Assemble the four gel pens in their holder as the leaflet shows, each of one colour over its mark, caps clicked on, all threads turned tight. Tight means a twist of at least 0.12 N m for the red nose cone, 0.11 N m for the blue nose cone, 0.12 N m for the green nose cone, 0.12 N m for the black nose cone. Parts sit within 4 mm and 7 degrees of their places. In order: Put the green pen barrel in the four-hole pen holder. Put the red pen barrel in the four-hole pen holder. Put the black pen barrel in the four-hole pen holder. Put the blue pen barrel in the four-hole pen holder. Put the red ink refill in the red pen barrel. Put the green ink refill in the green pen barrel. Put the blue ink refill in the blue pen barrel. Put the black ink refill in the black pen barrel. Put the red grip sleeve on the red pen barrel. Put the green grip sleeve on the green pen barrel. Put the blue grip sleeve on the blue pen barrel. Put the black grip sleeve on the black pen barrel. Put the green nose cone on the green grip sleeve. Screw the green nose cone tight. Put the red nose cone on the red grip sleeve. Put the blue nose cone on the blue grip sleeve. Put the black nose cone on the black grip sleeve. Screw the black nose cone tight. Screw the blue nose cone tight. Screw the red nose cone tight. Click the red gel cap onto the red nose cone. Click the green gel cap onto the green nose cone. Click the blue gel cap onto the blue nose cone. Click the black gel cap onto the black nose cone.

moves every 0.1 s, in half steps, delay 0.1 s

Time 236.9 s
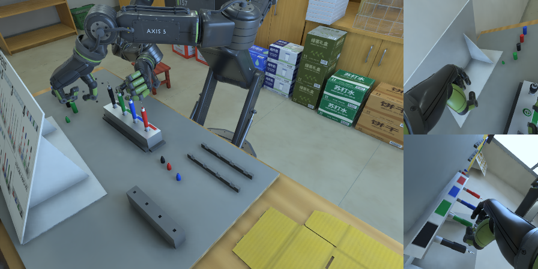C541 R437605416428511431569497427010t518529606i518565607m506544574r490541564l479539559e415614526 L420592392495600501599505516008t518470606i518436608m506457574r490460566l478461560e520553406

R466462525 L547500544515452533500
R437456515r500499501 L548502548517446537500
R421456510r500499501 L548502552517444537500
R417456510e434448521 L546502554517444539500
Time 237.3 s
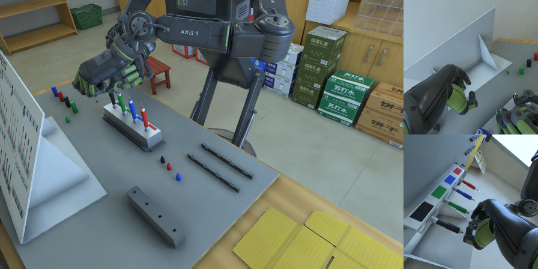C541 R429597420428511432569497427010t518529606i518565607m506544574r490540565l479539559e408610530 L429592401469595505582525551008t518470606i518436608m506457574r490460566l478461560e538560403

R419454512e436444523 L546502554517444539500
R419454512e444442526 L548502554517444539500
R423456510500502498500t500499500i500501500e452446524 L546502554515444539500
R431462509503504492500 L544504552515442539500
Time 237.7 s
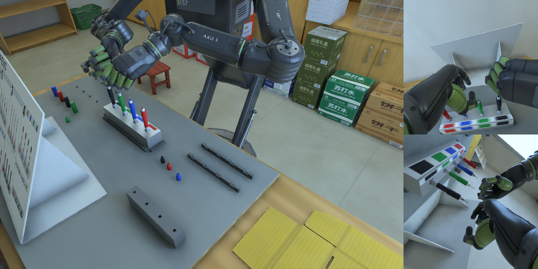C541 R411587422428511432568497427010t518529606i518565608m506544574r490540566l479539559e395599535 L438593412442581497545536582008t518470606i518436608m506457574r490460566l478461560e549576407

R449476508510508479500 L539512545517442537500
R471492506517516459500 L533522539517442539500
R488506505524524446500 L524536530517442539500e463584567
R494512504529526440500 L516550523517442537500e460576573
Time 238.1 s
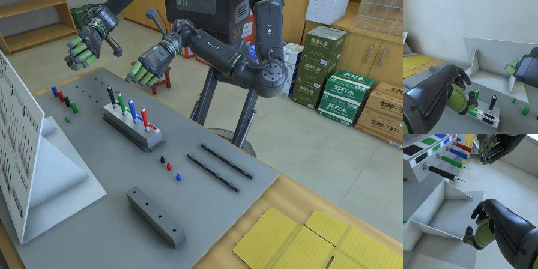C541 R401585424427533440560489421012t518528606i518566608m506544574r490540566l479539559e389590536 L445595420425562478497531595008t518469606i518436608m506457574r490460566l478461560e545595418

R494514504529528436500 L509560515517444537500e463580591
R492516505527528436500 L501566512515444537500e467588620
R492518505523532438500 L498564506513446535500e467574618
R490518505521536439500 L492552499512456529500e463542587
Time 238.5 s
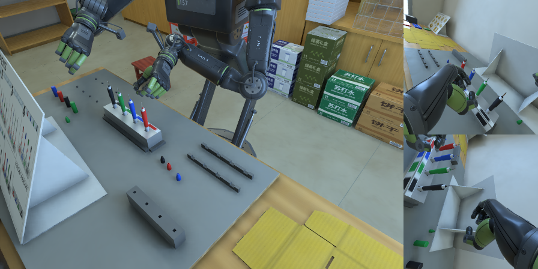C541 R399590426443574465535483408012t518528606i518566608m506544574r490540566l479539559e389589527 L446607421424545453453512587008t518469606i518436608m506457574r490460566l478461560e538613437

R488520505518542443500 L487536491509470519500e464516547
R486522505516546445500 L481516484505484510500
R488524505512550449500 L483504485
R490526505510554453500 L492500493
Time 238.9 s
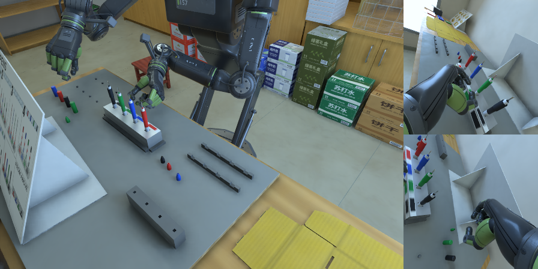C541 R397596427469594487502487401012t518528606i518566608m506544574r490540566l479539559e392590520 L443614419429538441437501577008t518469606i518436608m506457574r490460566l478461560e531618450

R489526507507558462500 L500498500
R489524509506562472500
R491524509503566482500
R493524508501570492500
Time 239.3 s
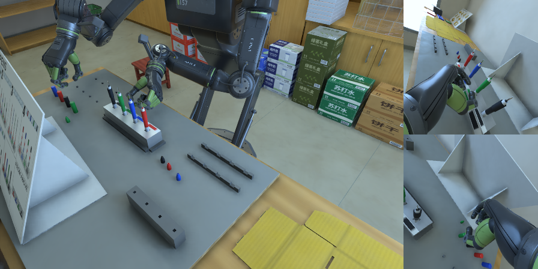C541 R395602430497600499453498412012t518528606i518566608m506544574r490540566l479539559e396594515 L442614418429538441436500577008t518469606i518436608m506457574r490460566l478461560e530618450

R495524508500574498500
R495522508502576500500
R492526501502570502500
R483530489502562502500
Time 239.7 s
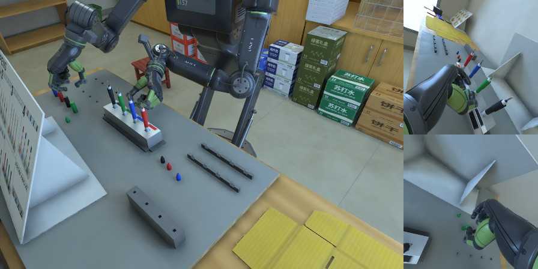C541 R394608431501600500414500449012t518528606i518566608m506544574r490540566l479539559e403598510 L442614418429539441436500577008t518469606i518436608m506457574r490460566l478461560e530618450

R472538472502544502500
R464548451500522502500e513488467
R468550451
R480544472
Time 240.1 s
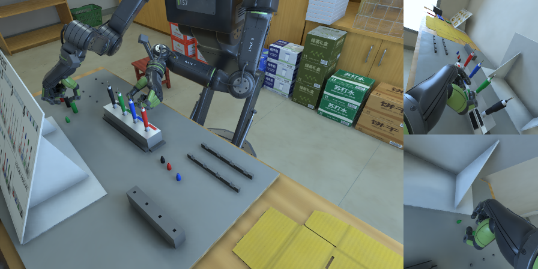C541 R387618424500600501403500474012t518528606i518566608m506544574r490540566l479539559e408598502 L442614418429539441436500577008t518469606i518436608m506457574r490460566l478461560e530618450

R495530492
hold
R502500500
hold
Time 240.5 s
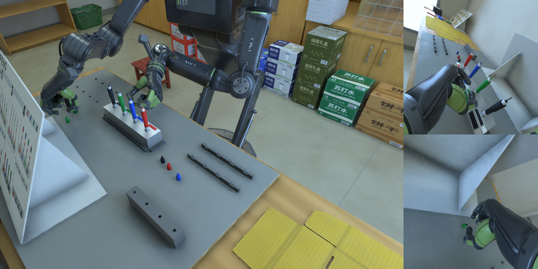C541 R385624422500600500403500474012t518528606i518566608m506544574r490540566l479539559e409598501 L442614418429538441436500577008t518469606i518436608m506457574r490460566l478461560e530618450

hold
hold
R502514502
R504532502502500500500
R504536502
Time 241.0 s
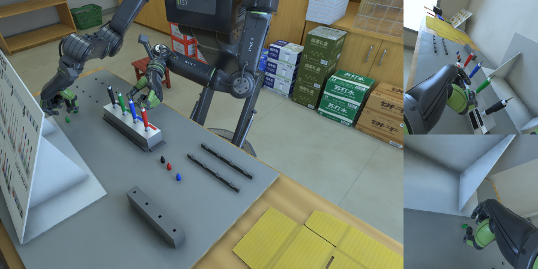C541 R385625422499600500404499474012t518528606i518566608m506544574r490540566l479539559e409598502 L442614418429539441436500577008t518469606i518436608m506457574r490460566l478461560e530618450

R502528500t500505500i500495500
R502514500
Ri501495500
Ri501495500
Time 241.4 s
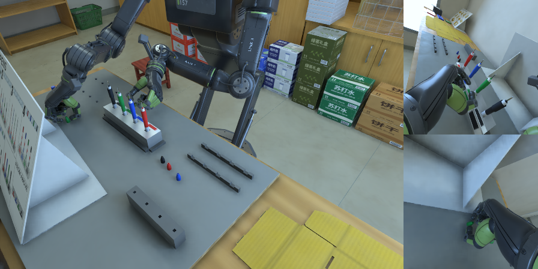C541 R385631422500600501404500474008t518531606i518564608m506544574r490540566l479539559e410600502 L442614418429539441436500577008t518469606i518436608m506457574r490460566l478461560e530618450

Rt500501500i501495500
Rt500501500i500495500
Rt500503500i500495500
Rt500499500i500499500
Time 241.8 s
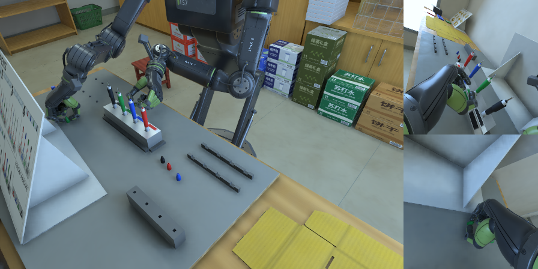C541 R385631422499600501404500474002t518534606i519557608m506544574r490540566l479539559e410600502 L442614418429539441436500577008t518469606i518436608m506457574r490460566l478461560e530618450

Rt500501498i500498498m500500499r500500499
Rt501504497i501496497m500500497r500500497l500501498
Rt501507497i501494497l501500497
Rm500500497r500500497l501500497
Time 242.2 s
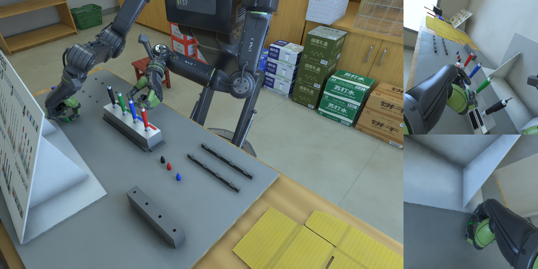C541 R385631422500600501404500474001t518534606i519556607m506544573r490540565l479539559e410600502 L442614418429539441436500577008t518469606i518436608m506457574r490460566l478461560e530618450

Rt500507497i501493497m500500497r500500497l501500498
Rm500500497r500500497l500500498
Rm500500497r500500497l500500498
Rm500500497r500500497l500500498
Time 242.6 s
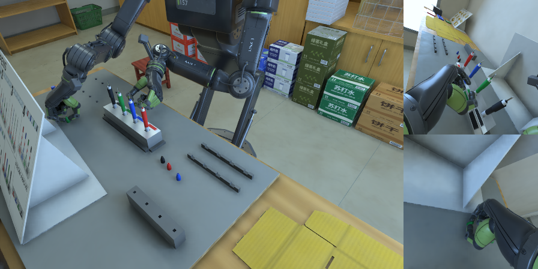C541 R385631422499600501404500474001t518534606i519556608m506544569r491540561l479539555e410600502 L442614418429539441436500577008t518469606i518436608m506457574r490460566l478461560e530618450

hold
Rm500500497r499501498l500501498
hold
R502496502 L500498500
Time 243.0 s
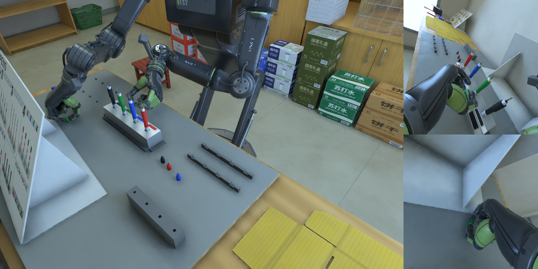C541 R385631422499600501404500474001t518534606i519556608m506544565r490540558l479540552e410600502 L442614418429539441436500577008t518469606i518436608m506457574r490460566l478461560e530618450

R504478504m500501498r500501499l500501499 L492498493
R509454509 L485498487
R530438528 L481498484
R548436550r500502499l500501499 L481498484
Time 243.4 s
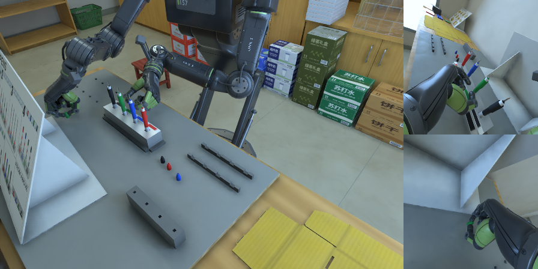C541 R387625423499600501403500474001t517534606i518556608m506545563r490541557l478541551e410600502 L439614416429538441436500577008t518469606i518436608m506457574r490460566l478461560e529618449

R544454548500498502500 L489496489
R531472535 L494496496
R524482524502498500500e491498507 L498498498
R522482522e477486508 L498500498
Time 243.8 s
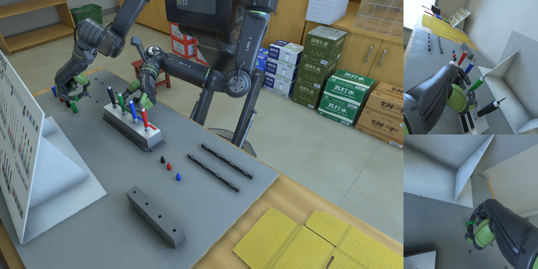C541 R395617432499600500404499473001t517534606i518556608m506545563r490543556l478542551e409601506 L437614414429538441436500577008t518469606i518436608m506457574r490460566l478461560e526617449

R527476514500496500500e445454510 L498500498
R527478520e409406515 L498498498
R520486532502500498500e420412518 L498496498
R525480540504494498500e450440518
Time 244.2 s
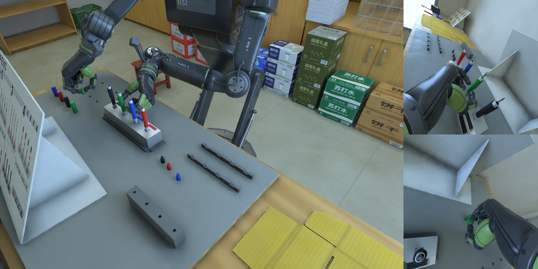C541 R400613436498600500404498471001t517534606i518556608m506545563r490543556l478542551e398591508 L436614413429539441436500577008t518469606i518436608m506457574r490460566l478461560e526617449

R548462552502478498500e458446523 L500498500
R561452563500460500500e451434536
R561454565502444498500e450428548 L504498500
R557458561502434498500e457440559
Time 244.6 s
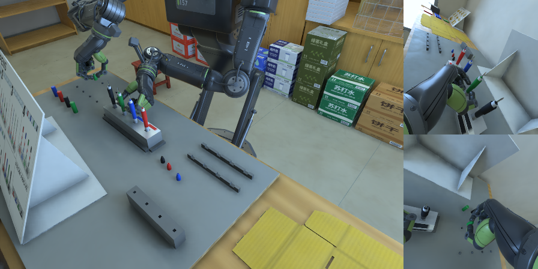C541 R410606447498600500412498452001t517534606i518556608m506545563r490543556l478542551e387578514 L435614413429538441436500577008t518469606i518436608m506457574r490460566l478461560e525616449

R556458557502428498500t501507497i502492495e467456564
R552460548502426498500
R549462536500424498500
R545468520500424498500
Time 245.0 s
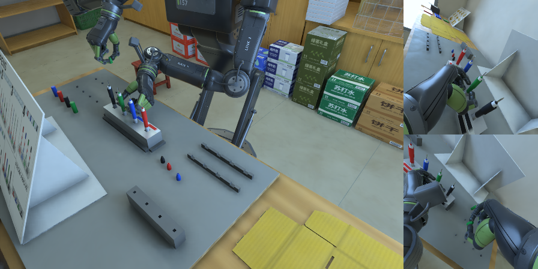C541 R420598457498600501442499418001t518534606i519556608m506545563r490543556l478542551e380568526 L436614413429538441436500577008t518469606i518436608m506457574r490460566l478461560e526616449

R536474499500424498500
R528480474500424498500
R522486454498424498500
R519488441498424496500
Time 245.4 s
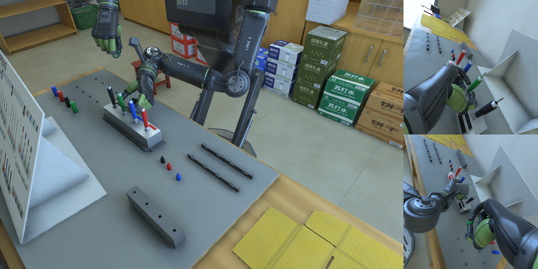C541 R427593458498600501494501400001t518534606i520556608m506545563r490543556l478542551e378564534 L436614413429538441436500577008t518469606i518436608m506457574r490460566l478461560e526616448

R515488437498426498500
R515490435498426498500
R515492437498426498500
R515490437498426498500
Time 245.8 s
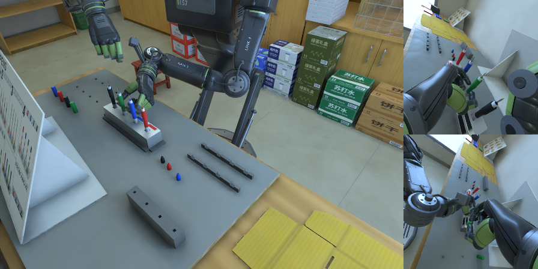C541 R430592443499600501553501415001t518534606i520556608m506545563r490543556l478542551e379565525 L436614413429539441436500577008t518469606i518436608m506457574r490460566l478461560e526616448

R517490439498426500500
R517492439498426500500
R515492439496426500500e546482401
R515492439498426502500
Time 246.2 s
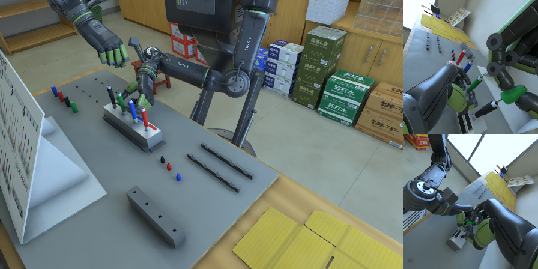C541 R433591430500600500589500455001t518534606i520556608m506545563r490543556l478542551e386565506 L436614413429539441436500577008t518469606i518436608m506457574r490460566l478461560e526616449

R515492439498426502500
R515498443498432502500
R512506453498444502500
R508516469498460502500
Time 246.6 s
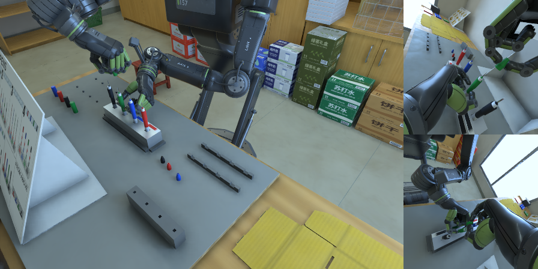C541 R436590417500600500600500506001t518534606i520556608m506545563r490543556l478542551e400559485 L436614413429539441436500577008t518469606i518436608m506457574r490460566l478461560e526616449

R503526486498480502500
R500526498
R500514502
R500502500500500500500
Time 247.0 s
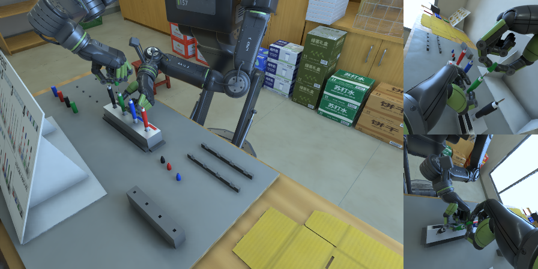C541 R437595414500600499598501519001t518534606i520556608m506545563r490543556l478542551e408558478 L436614413429538441436500577008t518469606i518436608m506457574r490460566l478461560e526616449

hold
hold
hold
R502506500500500502500
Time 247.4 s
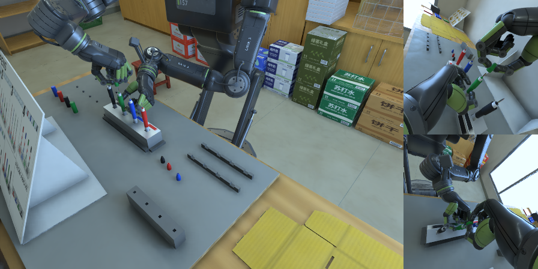C541 R437596413500600499598500519001t518534606i520556608m506545563r490543556l478542551e408558477 L436614413429539441436500577008t518469606i518436608m506457574r490460566l478461560e526616449

R502514500500500504500
R502520500
R502518500
R502512502
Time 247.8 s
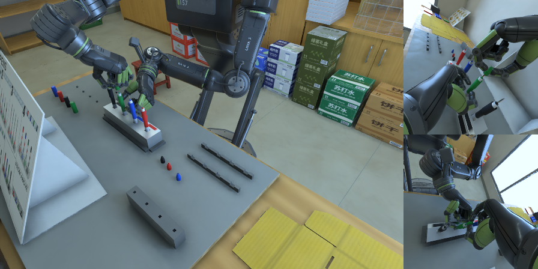C541 R437598413498600499598502519001t518534606i520556608m506545563r490543556l478542551e409559477 L436614413429539441436500577008t518469606i518436608m506457574r490460566l478461560e526616449

hold
hold
hold
R502500502502500500500
R502502502504500500500
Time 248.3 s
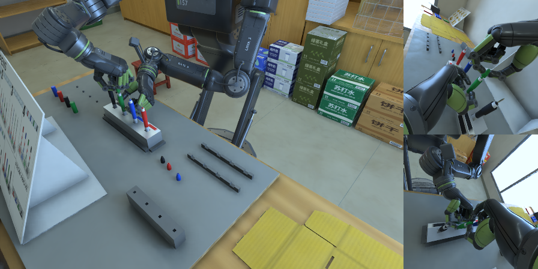C541 R437600413498600499598502519001t518534606i520556608m506545563r490543556l478542551e409560477 L436614413429538441436500577008t518469606i518436608m506457574r490460566l478461560e526616449

R502504502
R502506500
R502508502
R502506502
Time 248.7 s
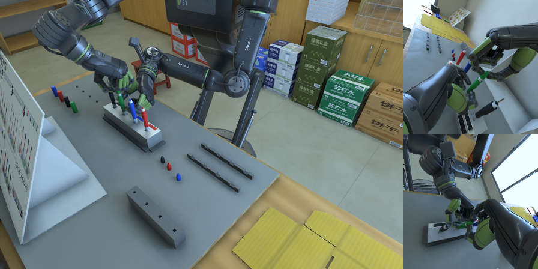C541 R437602413498600501598502519001t518534606i520556608m506545563r490543556l478542551e410561477 L436614413429539441436500577008t518469606i518436608m506457574r490460566l478461560e526616449

R502498502t502507497
hold
hold
hold
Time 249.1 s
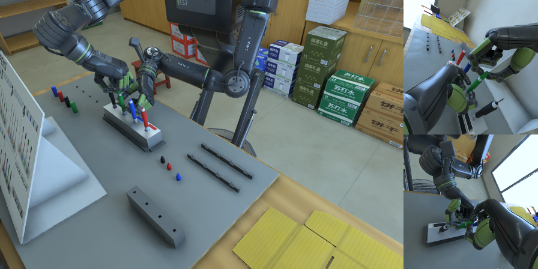C541 R437602413498600501598502519001t519534606i520556608m506545563r490543556l478542551e410561477 L436614413429539441436500577008t518469606i518436608m506457574r490460566l478461560e526616449

hold
hold
R500496502
R500488502
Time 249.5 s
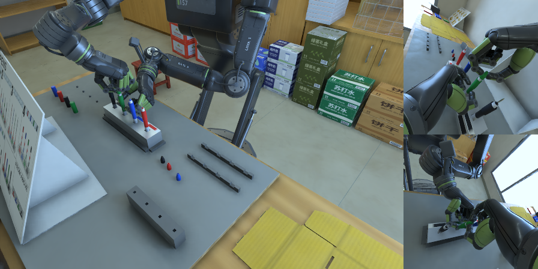C541 R437602413498600501598502520001t519534606i520556608m506545563r490543556l478542551e410561477 L436614413429538441436500577008t518469606i518436608m506457574r490460566l478461560e526616449

R500482502
R502486502
hold
hold
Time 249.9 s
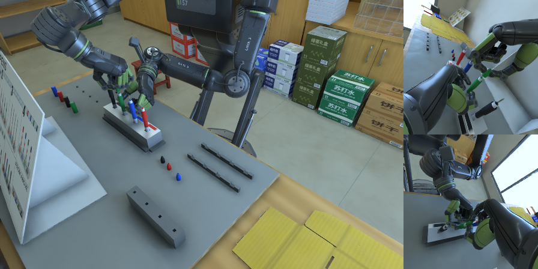C541 R436599413498600501598502520001t519534606i520556608m506545563r490543556l478542551e410560477 L436614413429538441436500577008t518469606i518436608m506457574r490460566l478461560e526616449

hold
R504502502502500502500
R504506500504500504500
R504508500502500504500
R502508502
R500508504
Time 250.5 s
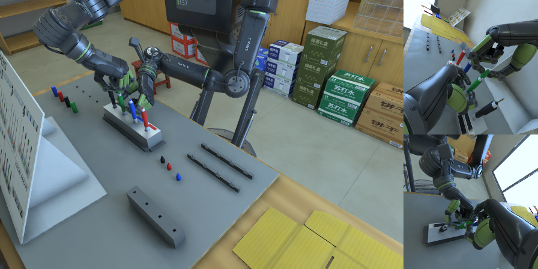C541 R437601413496600503598503520001t519534606i520556608m506545563r490543556l478542551e411560476 L436614413429538441436500577008t518469606i518436608m506457574r490460566l478461560e526616449

R500506502
R502504502
hold
hold
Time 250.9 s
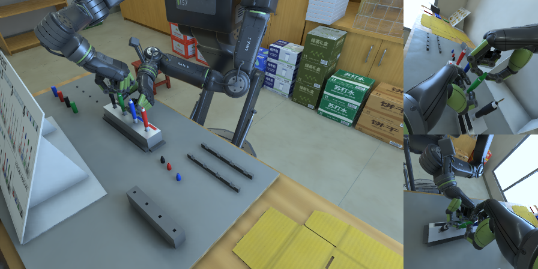C541 R437603413496600503598504520001t519534606i520556608m506545563r490543556l478542551e411561476 L436614413429539441436500577008t518469606i518436608m506457574r490460566l478461560e526616449

hold
hold
hold
Rt500510495i501490493l500500501
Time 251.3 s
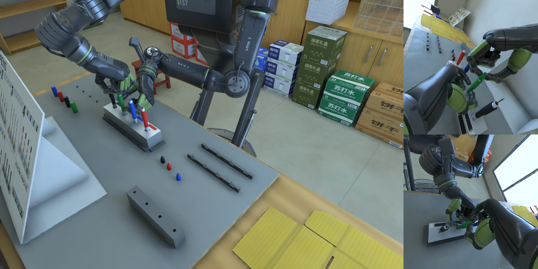C541 R437603413496600502598504520001t519534606i520556608m506545563r490543556l478542551e411561476 L436614413429538441436500577008t518469606i518436608m506457574r490460566l478461560e526616449

Rt501512494i502488492 L500498502t500496500i500505500
Rt501513494
Li500505500
Rl501500500 Lt500498500i501505500
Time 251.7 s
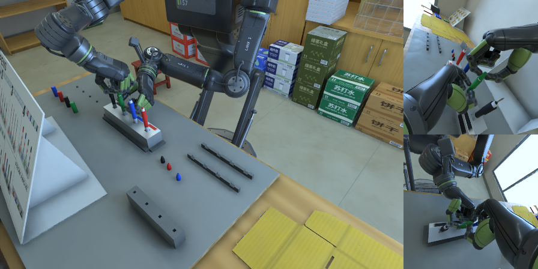C541 R437603413496600502598504520001t518534606i519556608m506545563r490543556l478542551e411561476 L436614413429539441436500577004t518467607i518439608m506457574r490460566l478461560e525616449

Li501505500
Lt500498500i500501500
Lt500500499i500503498
Lt501495496i501507495m500500497r500499498l501499498
Lt501491494i502511493r500500497
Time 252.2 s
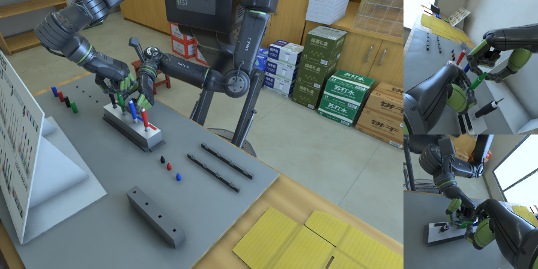C541 R437603413496600502598504520001t519534607i519556608m506545563r490543556l478542551e411561476 L436614413429538441436500577000t517465606i518443608m506457574r490460565l478461560e525616449

Lt501490494i502511493m500500497r500500497l501499497
Lt501490496i502511495m500500497r500500497
Lt500494498i501507497m500500497r500500497l500500498
Lt500496498i501506498m500500497r500500497l500500498
Li501506497m500500497r500500497l500500498
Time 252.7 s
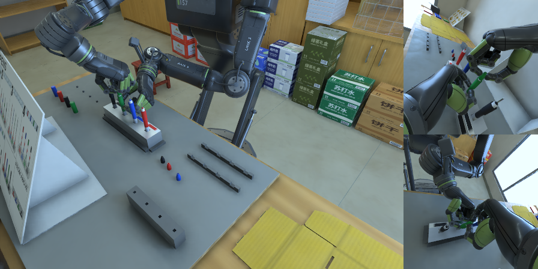C541 R437603413496600502598504520001t519534607i519556608m506545563r490543556l478542551e411561476 L436614413429538441436500577000t518465606i518443608m506457569r490460561l479460556e525616449

Lm500500497l500499498
R500498500502500498500 Lm500500497r500499497l500499498
R498498498502500496500 L500498500
R496498498502500494500 L498498500t500495497m500499498l500499498
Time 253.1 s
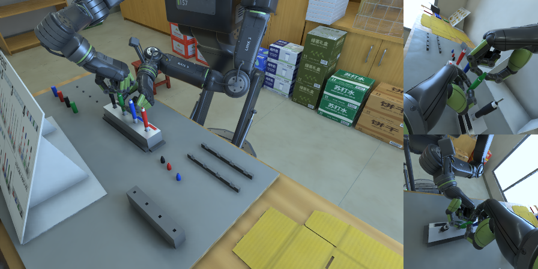C541 R437603413496600503598504520001t519534606i519556608m506545563r490543556l478542551e411561476 L436614413429538441436500577000t518465606i518444608m506457566r490460559l478459554e525616449

R496498498504500494500 Lr500499499
Lm500499499
L500498502r499498499
Lt501494497i502508496
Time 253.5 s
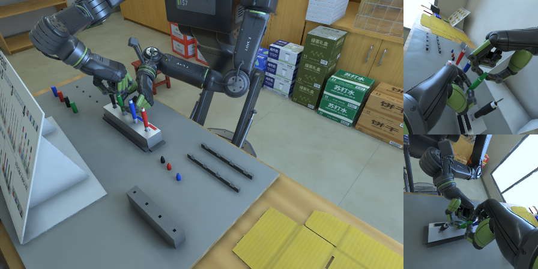C541 R436603413500600506598499520001t519535607i519556608m506545563r490543556l478542551e413560474 L435614413429538441436500577000t518465606i518443608m506456563r490458556l478458551e525616449

Lt501492496i502509494
R500498502500506500500 Lt501491495i502511493
R500498500500540502500t500511494 Lt501489495i502512493
R498498500502576504500 Lt501489494
R496498502502594502500t499510495i502489493e426532570 Li503512492
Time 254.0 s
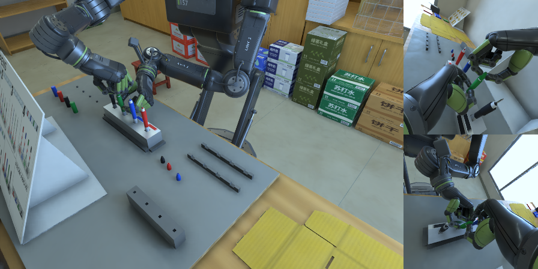C541 R436603412500600506600500508001t519535607i519556608m506545563r490543556l478542551e410562477 L435614412429538441436500577000t518465606i518444608m506455563r490457556l478458551e525616449

R496498502502598502500
R496498502502598502500
R500498504502596502500
R500498504502596502500
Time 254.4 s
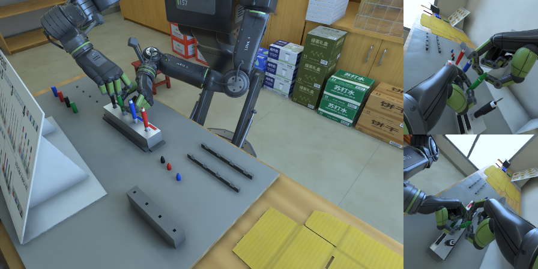C541 R435602412501600507581503441000t516535607i525554608m506545563r490543556l478542551e396567491 L435614413429538441436500577000t517464606i518444608m506455563r490457556l478458551e525616449

R500500504502596502500t504510495
R500500504502596502500
R502500504502598502500
R502500504502598504500t505510495
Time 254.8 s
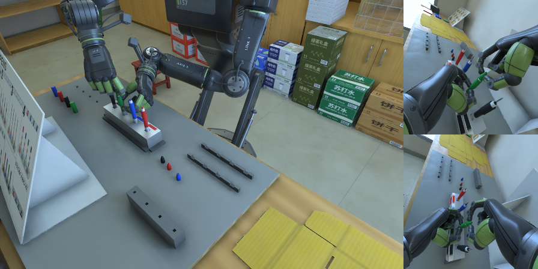C541 R434602413504600506523504403000t515535607i526554608m506545563r490543556l478542551e391567499 L435614413429538441436500577000t517464606i518443608m506455563r490457556l478458551e525616449

R502500502504598504500
R504500502504598504500t505510495
R504498504504592504500t503508497i495492495e542496447
R504498504502558502500t501503499i497497498
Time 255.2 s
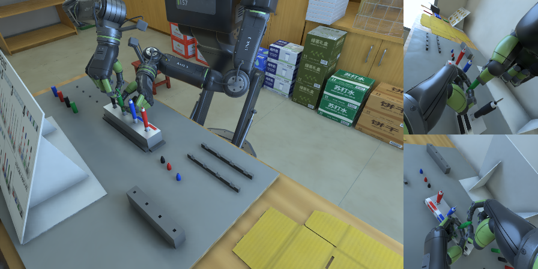C541 R434602413506600503454505411000t517535607i526554608m506545563r490543556l478542551e395567492 L435614413429538441436500577000t517464606i518443608m506455563r490457556l478458551e525616449

R502498502502522502500t500499500i502500500
Rt500497500i505502500
Rt499494501i504505500
Rt500495501 Lt501491496i502511493
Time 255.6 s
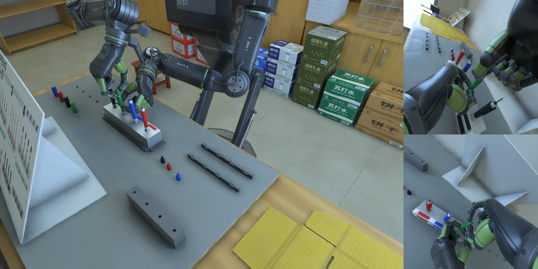C541 R434602414506600502433505426001t517534607i525554608m506545563r490543556l478542551e399567488 L435614413429538441437500577000t517464606i518443608m506455563r490457556l478458551e525616449

Rt500499499i499505500m500499503r500499502l500499502 Lt501495498i501508495m500499499l500500499
Rt501502499i495504500m500499506r500499504l501498503 Lt501497499i501506496
R502500500500492500500i493503500r500497505l501498506
R504504500500454502500i494501500m500500506r500499506
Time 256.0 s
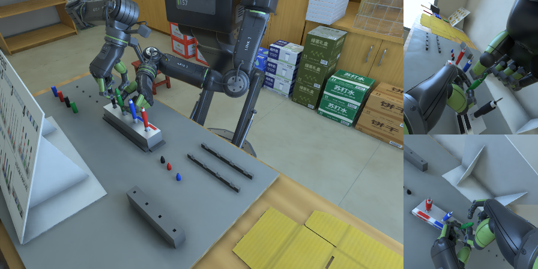C541 R434602414506600502433506426008t517530607i525562608m506544566r490542558l478541553e399567488 L435614413429538441436500577001t517465606i518444608m506455562r490457556l478458551e525616449

R504508498498412504500m500500506l500500503 Lt501496498
R502506500496394502500i498500500r500501503l500500502
R502500500496390498500i498500500r500500502l500500502e462488547
R502496500496398496500e471478532
